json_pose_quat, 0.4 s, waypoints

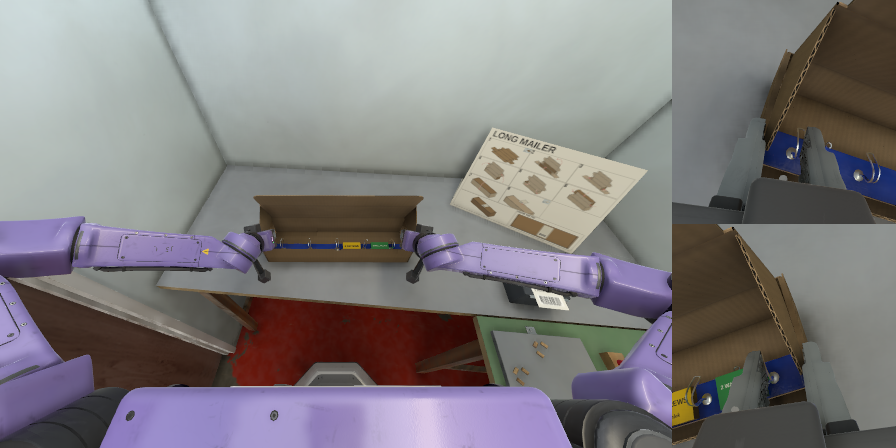R 506 -225 123, 70 -2 -72, -14 -98 -11, 30. L 509 211 121, 70 1 -72, 13 -98 11, 30. Base. Head 0 53. Camera 125 0 686, 60 0 -80, 0 -100 0
{"right": {"position": [0.506, -0.225, 0.123], "rotation": [0.024, -0.923, 0.085, -0.375], "gripper": 0.030}, "left": {"position": [0.509, 0.211, 0.121], "rotation": [0.027, 0.922, 0.084, 0.376], "gripper": 0.030}, "base": [0.000, 0.000, 0.000], "head": [-0.001, 0.921]}

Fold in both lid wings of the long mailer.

{"right": {"position": [0.507, -0.228, 0.129], "rotation": [0.015, -0.935, 0.053, -0.350]}, "left": {"position": [0.510, 0.216, 0.129], "rotation": [0.018, 0.936, 0.050, 0.347]}, "base": [0.000, 0.000, -0.001]}
